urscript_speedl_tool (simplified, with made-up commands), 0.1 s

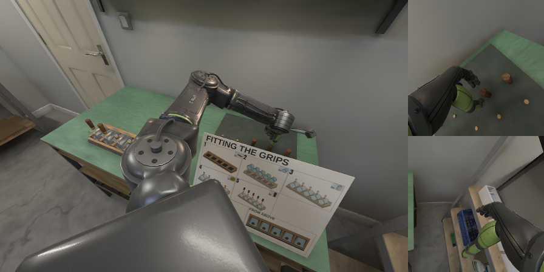R 519 110 -58, 0 100 0, 91 0 41, 96, tips 15 -12 123, 21 106 124, 4 106 125, -13 107 122, -28 104 102. L 325 531 474, 1 100 0, -45 1 -89, 36, tips 15 -21 124, 24 -72 125, 6 -72 125, -10 -41 66, -21 -39 60. Base. Head 66 46. Camera 615, 0 72 69, 100 0 0

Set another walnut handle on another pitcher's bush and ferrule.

right: speedl(in_tool([0.000, 0.000, 0.000, 0.00, 0.00, 0.00]), a=5)
right: rq_move(0)
right: set_thumb([0.000, 0.000, 0.000])
right: set_index([0.000, 0.000, 0.000])
right: set_middle([0.000, 0.000, 0.000])
right: set_ring([0.000, 0.000, 0.000])
right: set_little([0.000, 0.000, 0.000])
left: speedl(in_tool([-0.004, -0.008, 0.070, 0.00, 0.00, 0.00]), a=5)
left: rq_move(160)
left: set_thumb([0.000, 0.000, 0.000])
left: set_index([0.000, 0.000, 0.000])
left: set_middle([0.000, 0.000, 0.000])
left: set_ring([0.000, 0.000, 0.000])
left: set_little([0.000, 0.000, 0.000])
set_base([0.000, 0.000, 0.00])
set_head([0.00, 0.00])
